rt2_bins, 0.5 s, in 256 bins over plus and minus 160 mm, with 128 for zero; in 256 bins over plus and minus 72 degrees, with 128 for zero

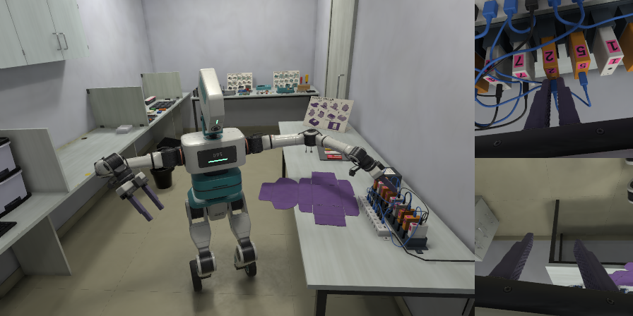R 426 -331 212, 33 47 -82, -82 57 0, 70. L 510 779 134, 26 66 -70, -93 37 0, 11. Base. Camera 1448 -236 860, -88 23 -40, 28 96 -6

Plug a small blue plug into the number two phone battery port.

0 128 128 128 128 128 128 116 128 128 114 128 128 128 242 128 128 128
